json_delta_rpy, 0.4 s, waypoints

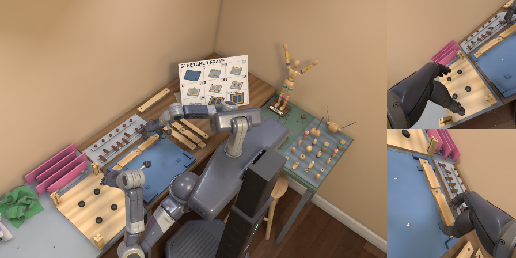R 519 -57 54, 2 -2 -100, 78 62 0, 53, tips 15 13 124, 24 81 125, 6 80 125, -10 40 66, -22 39 59. L 347 321 203, 0 0 -100, -100 0 0, 96, tips 15 12 123, 21 -106 124, 4 -106 125, -13 -107 122, -28 -104 102. Base. Camera -337 828 1571, 37 -54 -76, -76 -64 9

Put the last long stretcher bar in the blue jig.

{"right": {"position": {"x": -10.1, "y": -109.5, "z": 0.7}, "rotation": {"roll": 0.6, "pitch": 0.7, "yaw": 28.5}, "thumb": {"thumb_x": -0.2, "thumb_y": -0.4, "thumb_z": 0.1}, "index": {"index_x": 0.0, "index_y": 0.2, "index_z": 0.0}, "middle": {"middle_x": 0.0, "middle_y": 0.8, "middle_z": -0.1}, "ring": {"ring_x": 0.0, "ring_y": -0.1, "ring_z": -0.2}, "little": {"little_x": 0.2, "little_y": 0.0, "little_z": -0.2}}, "left": {"position": {"x": 0.1, "y": -0.1, "z": 0.0}}, "base": {"forward": 0.1, "left": 0.0, "turn_left": 0.0}}
